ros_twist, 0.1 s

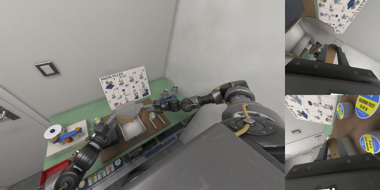R 496 -270 123, 56 74 -37, -22 -30 -93, 31. L 454 -30 213, 67 -71 -19, 29 3 96, 31. Base. Camera 122 -39 710, 62 -33 -71, -47 -88 0

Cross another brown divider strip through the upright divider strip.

right_twist: {linear: {x: -0.122, y: 0.186, z: 0.018}, angular: {x: 0.54, y: -0.46, z: -0.21}}
right_gripper: {position: 0.000}
left_twist: {linear: {x: -0.049, y: -0.102, z: -0.046}, angular: {x: 0.09, y: -0.71, z: 0.07}}
left_gripper: {position: 0.000}
cmd_vel: {linear: {x: 0.000, y: 0.000}, angular: {z: 0.00}}
